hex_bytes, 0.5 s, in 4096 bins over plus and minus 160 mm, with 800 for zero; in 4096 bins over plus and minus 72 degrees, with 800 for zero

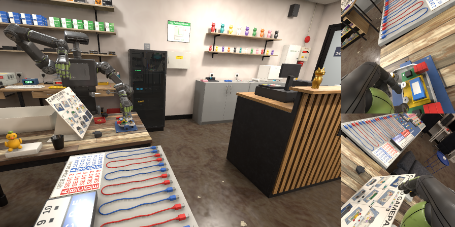R -710 137 1131, 0 100 0, 41 0 -91, 96, tips 15 -12 123, 21 106 124, 4 106 125, -13 107 122, -28 104 102. L -332 420 1149, 0 100 1, -59 0 81, 10, tips 15 -29 124, 15 -64 125, 6 -44 74, -10 -40 66, -22 -40 59. Base. Camera 1244, 1 32 95, 100 -4 0

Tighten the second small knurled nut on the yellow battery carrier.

8008008008008008000008008008008008008008008008008008008008008008007F580B8037FA8057E2E5A800800800800800800800800800800800800800800800800800800
